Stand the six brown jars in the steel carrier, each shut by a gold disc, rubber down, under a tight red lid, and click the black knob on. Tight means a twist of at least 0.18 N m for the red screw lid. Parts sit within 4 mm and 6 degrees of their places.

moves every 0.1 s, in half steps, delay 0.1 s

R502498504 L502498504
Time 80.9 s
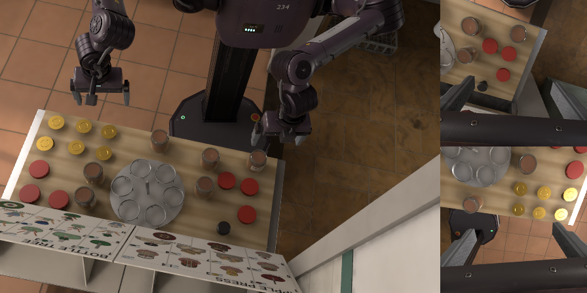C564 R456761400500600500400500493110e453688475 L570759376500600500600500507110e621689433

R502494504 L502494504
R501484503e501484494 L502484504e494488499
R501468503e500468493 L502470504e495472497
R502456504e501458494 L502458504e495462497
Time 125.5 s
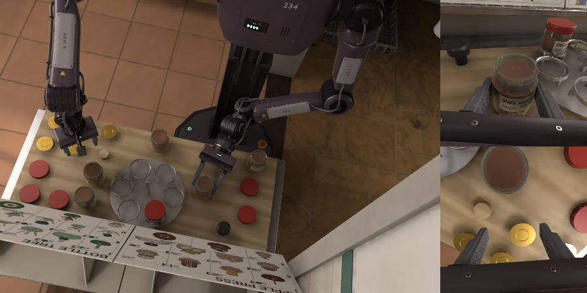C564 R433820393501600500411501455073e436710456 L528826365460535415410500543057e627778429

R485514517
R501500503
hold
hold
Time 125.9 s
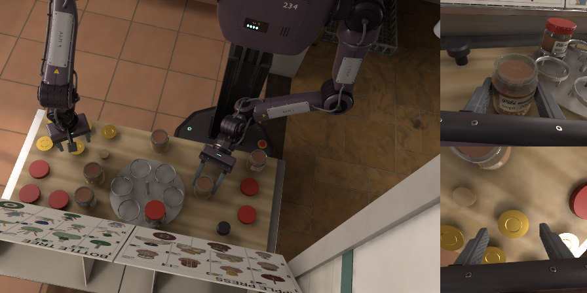C564 R427824398500600500409500458073e436711458 L528826365460535415410500543057e627778429

hold
hold
R504498500
Re501496494
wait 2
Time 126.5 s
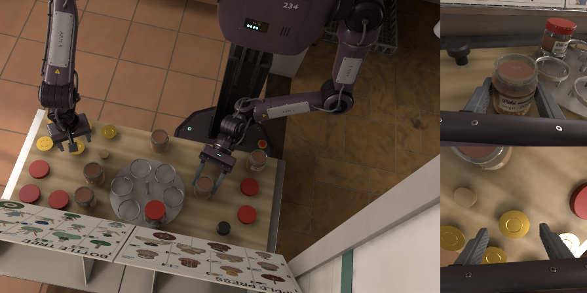C564 R428824398500600500409500458073e436711458 L528826365460535415410500543057e627778429

hold
R502514501
R503530499
R503530499
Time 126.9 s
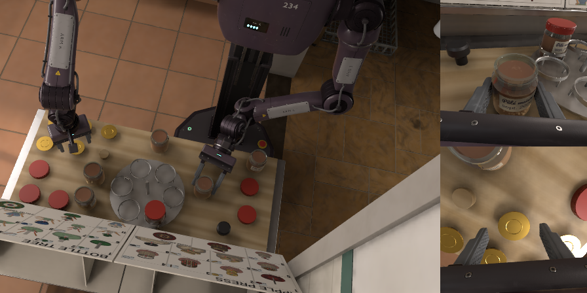C564 R428827397500600500409500458073e436711457 L528826365460535415410500543057e627778429

R502520501498500499500
R501510503
hold
hold
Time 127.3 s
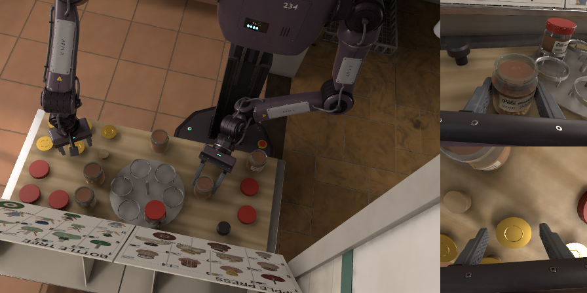C564 R428831397501600500409500458073e436713454 L528826365460535415410500543057e627778429

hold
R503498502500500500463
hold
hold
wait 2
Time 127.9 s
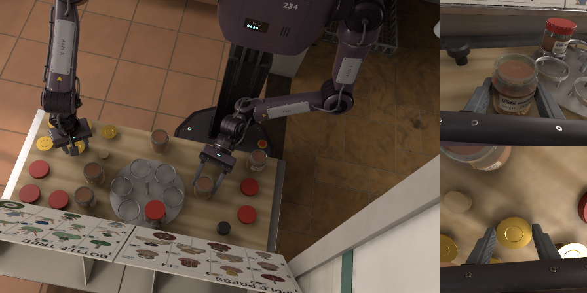C564 R428831397501600500409501458051e436713454 L528826365460535415410500543057e627778429

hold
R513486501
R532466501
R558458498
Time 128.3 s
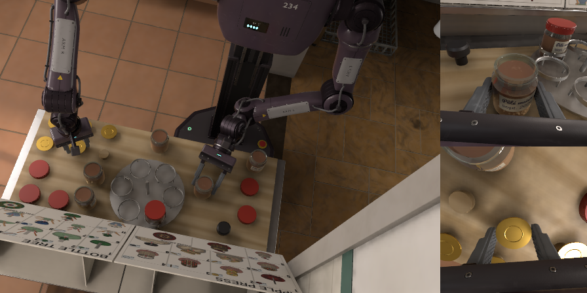C564 R430829397501600500409500458050e436713455 L528826365460535415410500543057e627778429

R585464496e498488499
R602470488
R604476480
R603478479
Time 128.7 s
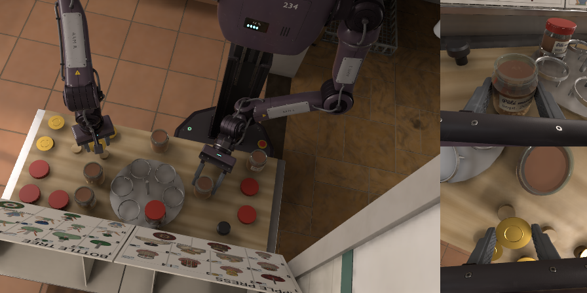C564 R448821395500600499409500458050e436710456 L528826365460535415410500543057e627778429

R604480477
R604480477e516496440
R603480474
R602480469
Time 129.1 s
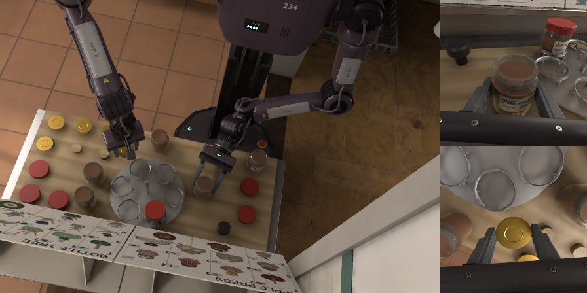C564 R470817390500600500409500458050e438710447 L528826365460534415410500543057e627779429

R602484469
R602484469
R602484469
R602486464e557502420
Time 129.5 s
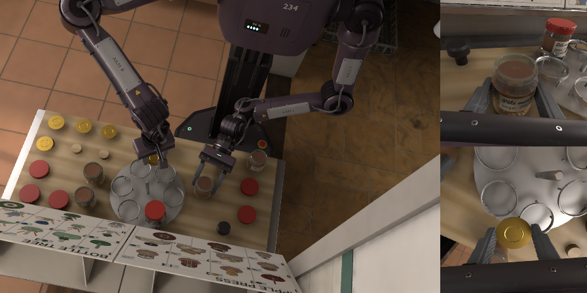C564 R492814383500600500409500458050e445710432 L528826365460535415410500543057e627779429

R600488463
R600488461
R598492460
R591494455
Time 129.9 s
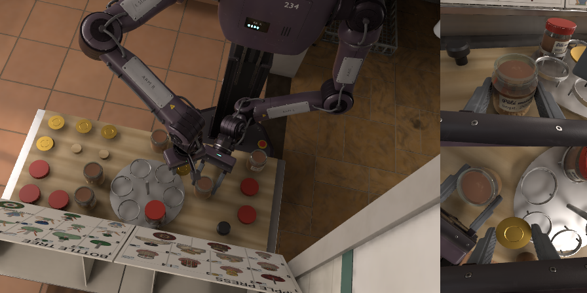C564 R514812375501600500409501458050e458712416 L528826365460534415410500543057e627778429

R579496457e573504447
R555498468
R526498485
hold
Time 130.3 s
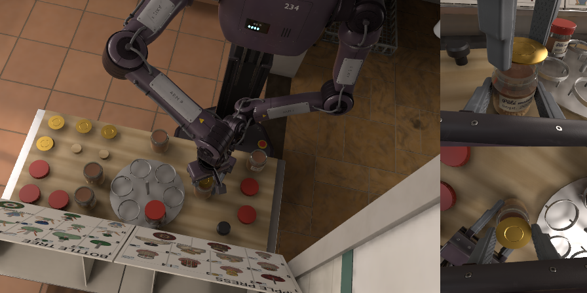C564 R529811367500600500409500458050e472713405 L528826365460534415410500543057e627779429

hold
hold
hold
R501500503
R499500502
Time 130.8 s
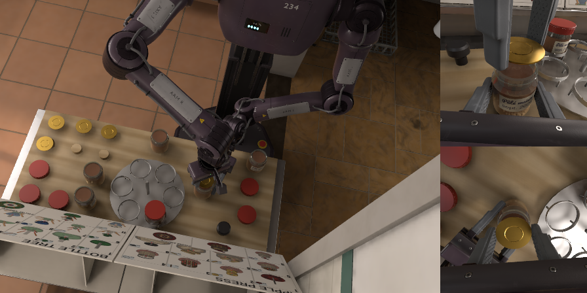C564 R529811367501600500409501458050e473713405 L528826365460534415410500543057e627779429

hold
hold
hold
R503512502
R504522500
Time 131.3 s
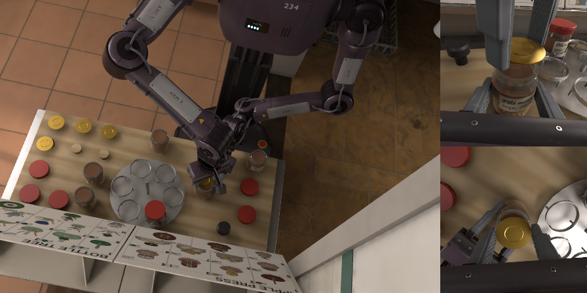C564 R528811367501600500409501458050e472713405 L528826365460534415410500543057e627779429

R503522502499500502500
R502516501
hold
hold
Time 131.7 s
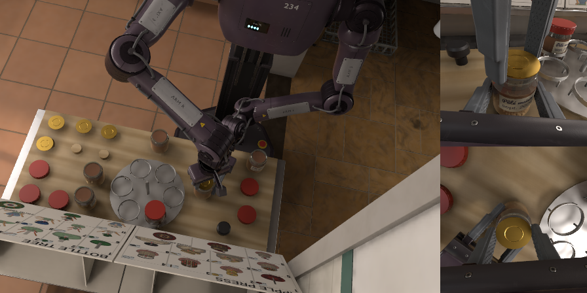C564 R529816367500600499409499458050e474715404 L528826365460535415410500543057e627778429

R502506501501500498525
hold
hold
hold
hold
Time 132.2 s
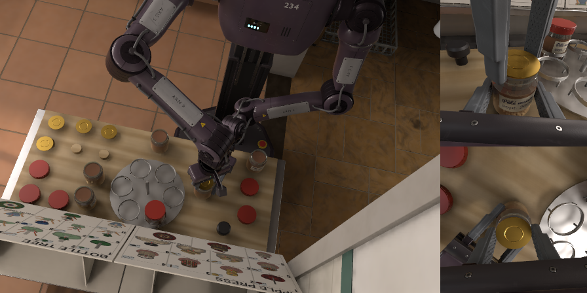C564 R529816367500600500409500458056e474715404 L528826365460535415410500543057e627778429

hold
R503492502
R514466504
R530442505
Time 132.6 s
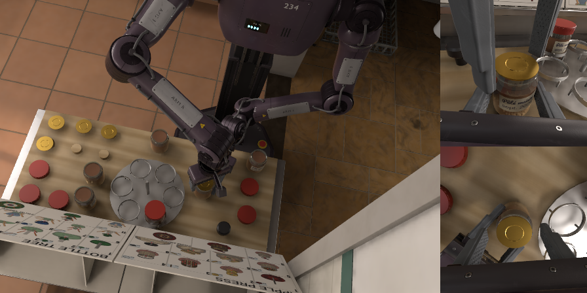C564 R529815367500600500409500458075e474716404 L528826365460534415410500543057e627779429

R560450509
R589474513e568482467
R600502513e587484462
R600524510e589506470
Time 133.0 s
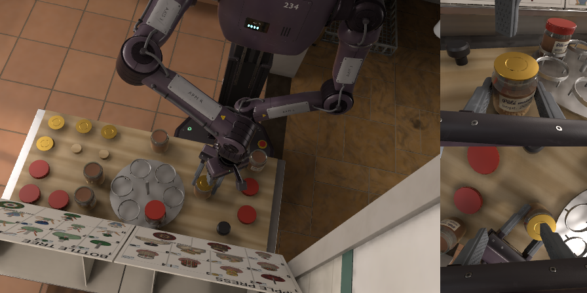C564 R544807368500600500409500458075e481712401 L528826365460534415410500543057e627778429

R590546514
R580560512
R557570510
R538564507
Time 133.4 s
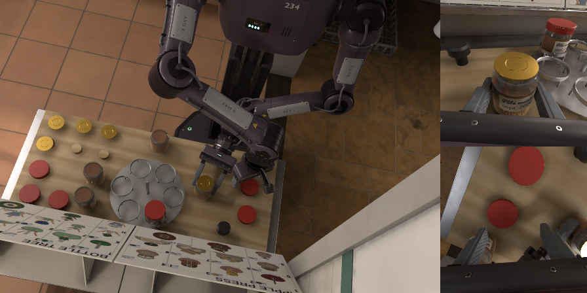C564 R563818371500600500409500458075e499717396 L528826365460534415410500543057e627778429

R520540505
hold
hold
hold
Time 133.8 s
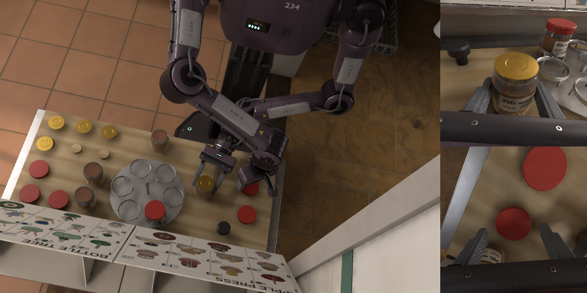C564 R566826371500600500409500458075e506723397 L528826365460534415410500543057e627778429

hold
hold
R500520500
R500538500
R501538503
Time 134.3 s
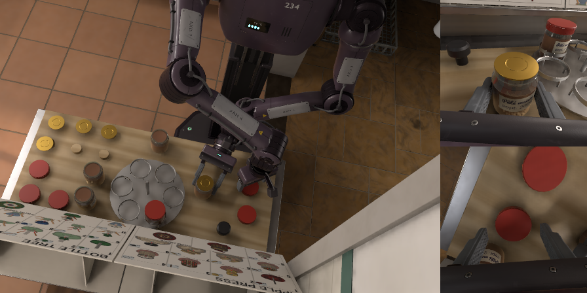C564 R566827371500600500409500458075e506724397 L528826365460534415410500543057e627778429

R501528503
R498516503
R499504502
hold
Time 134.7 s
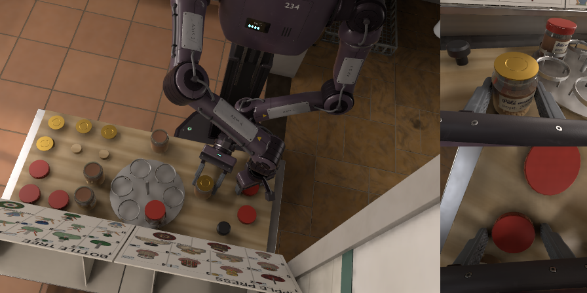C564 R566834371500600500409500458075e508728398 L528826365460534415410500543057e627778429

hold
R501498503500500500470
hold
R499498502
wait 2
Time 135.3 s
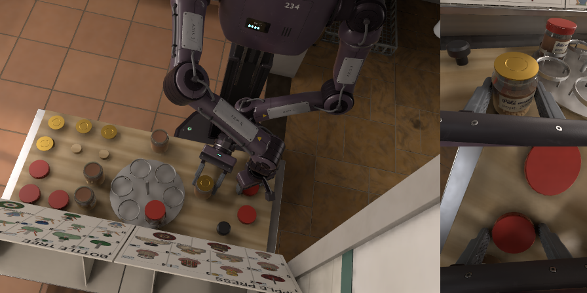C564 R567834371500600500409500458063e508728398 L528826365460534415410500543057e627778429

hold
R500496500500496500500
R499480494500478500500
R498466487500454500500
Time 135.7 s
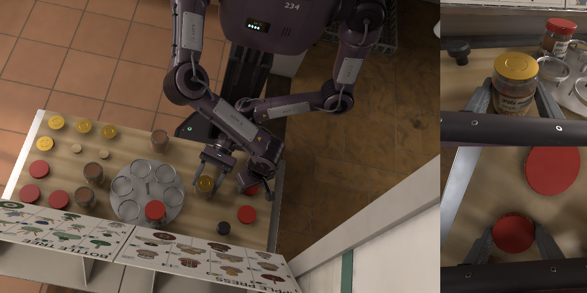C564 R567834371500600500410500457058e508727398 L528826365460534415410500543057e627778429

R495466478500424500500
R494472472500402500500
R491474469500394500500e522450490
R486472470499392502500e521446492
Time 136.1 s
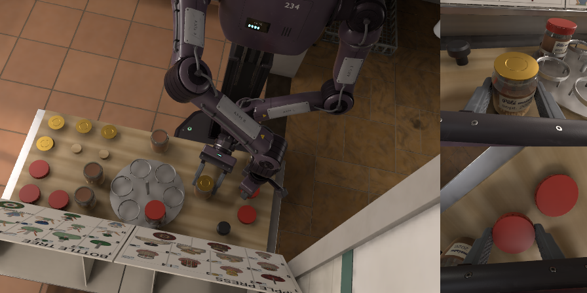C564 R566827366500600500444500417058e510720396 L528826365460534415410500543057e627778429

R481470474500392500500e508458495
R479472477500392500500e496472500
R473474483498392499500e485474498
R470472488498392499500e478474501
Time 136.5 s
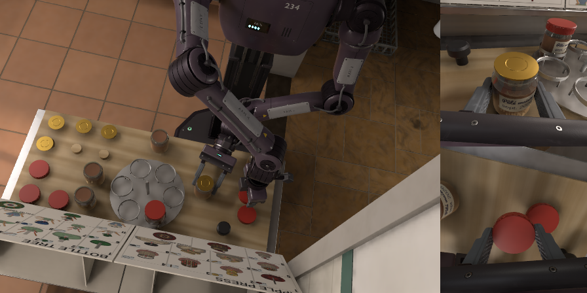C564 R562821360500600500522500403058e511710395 L528826365460534415410500543057e627778429

R466474493500392500500e479468499
R464478501500392500500e480468502
R462478505500390500500e475474503
R461480506500390500500e469480504
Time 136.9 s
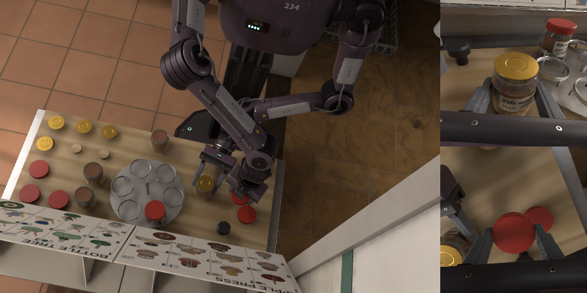C564 R555816358500600500587500450058e506703395 L528826365460534415410500543057e627778429

R462484512500392500500e466488505
R463484515500392500500e461490506
R462486516500390500500e462488507
R461488518500390500500e467488508
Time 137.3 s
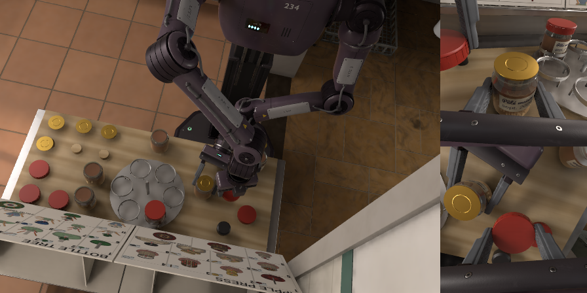C564 R547812359500600500595500530058e498698396 L528826365460534415410500543057e627778429

R461490518500392500500e466488509
R461492518500392500500e466496509
R462492519500390500500e465494511
R462494519500390500500e472488511
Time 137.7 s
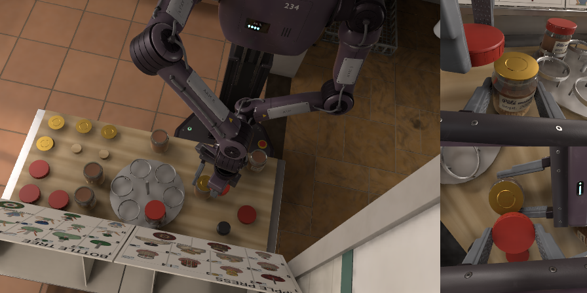C564 R538810363500600500542500591058e490696398 L528826365460534415410500543057e627778429

R461500518502392501500e472492511
R464502513500400500500e480492509
R478502510500438500500e490494505
R494498506500478500500e499496502
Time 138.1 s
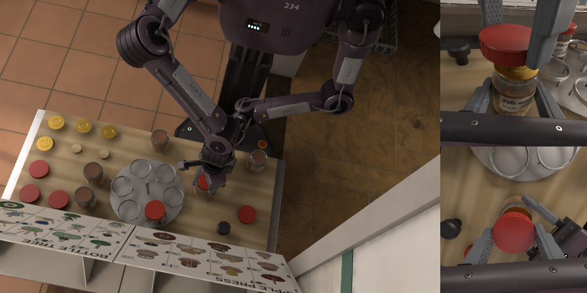C564 R530810366500600500464500593058e483693401 L528826365460534415410500543057e627778429

hold
hold
R502514501500500500500e500522496
R502530501e493540496
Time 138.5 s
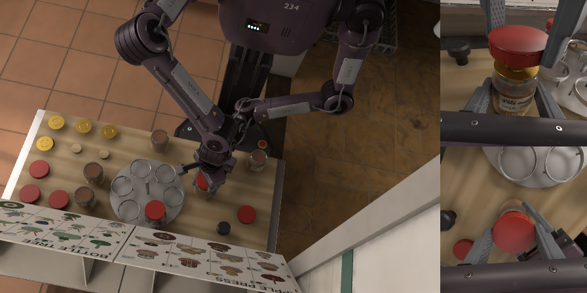C564 R529810366500600500455500589058e483692401 L528826365460534415410500543057e627779429

R500534500e499538494
R502526501500508500500
R502514501499548502500
R502506504497590501500 L501500503500500500500
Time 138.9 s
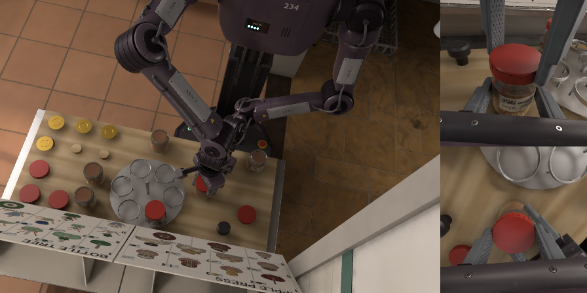C564 R529816366500600501457499590058e483699400 L528826365460534415410500543057e627778429

R501506503498610499500
R502506501500614500500
R502506501500614500500
R502506501498614499500
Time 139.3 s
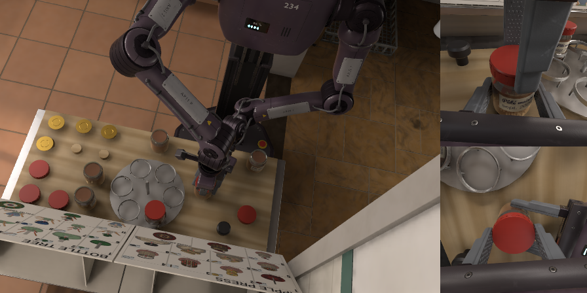C564 R529816366499600501530500595058e479706402 L528826365460534415410500543057e627778429

R502506501498614499500
R502506501500616500500
R502506501500616500500e498528503
R502506501500614500500e498518503
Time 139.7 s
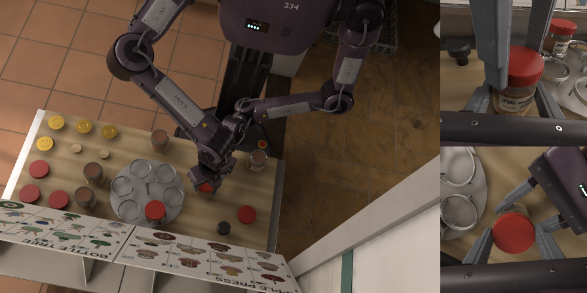C564 R529816367500600501592500540058e475713404 L528826365460534415410500543057e627778429

R502506501500614500500
R502506501500614500500
R502506501500614500500
R502506501500614500500
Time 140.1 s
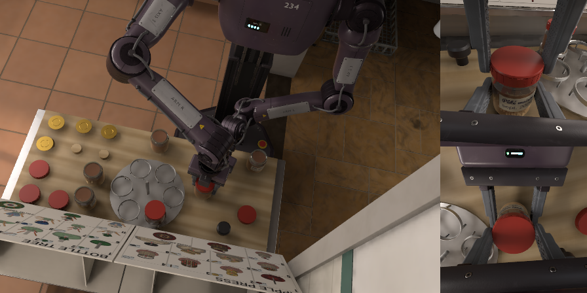C564 R529817367500600500590500456058e474718405 L528826365460534415410500543057e627778429

R502506501500614500500e501528506
R502506501500614500500e503516502
R502506501500616500500e503506499
R502506501500614500500e503504499
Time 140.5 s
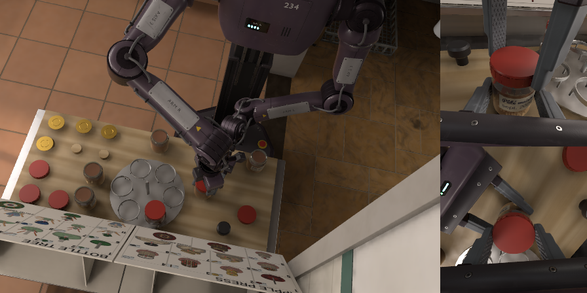C564 R529817367500600500526500404058e473723407 L528826365460534415410500543057e627778429

R502506501500614500500e503504499
R502506501500614500500e503502499
R502506501500614500500e504500498
R502506501500614500500e507504497
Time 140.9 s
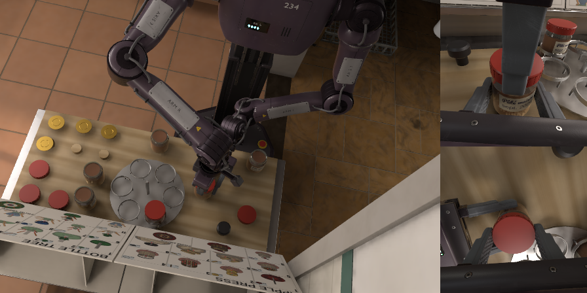C564 R529817366500600500444500417058e473723406 L528826365460534415410500543057e627778429

R502506501500616500500e502506501
R501506503500606500500e503502499
R501506503500566500500
R501506503500524500500
